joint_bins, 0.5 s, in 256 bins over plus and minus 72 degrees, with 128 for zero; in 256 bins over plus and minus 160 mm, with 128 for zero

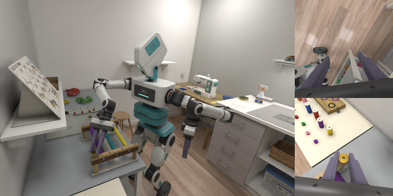R joints 99 6 -101 77 -112 57 57, 630 88 155, 58 27 -77, 41 -91 0, 26. L joints 123 97 -103 120 -83 109 -51, 301 451 173, 0 0 -100, 97 26 0, 80. Torso joints 322. Base. Camera 965 675 709, -74 -58 -35, -63 77 7

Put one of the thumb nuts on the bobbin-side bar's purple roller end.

127 128 127 128 126 127 129 34 128 128 128 128 128 128 128 160 128 128 128 128
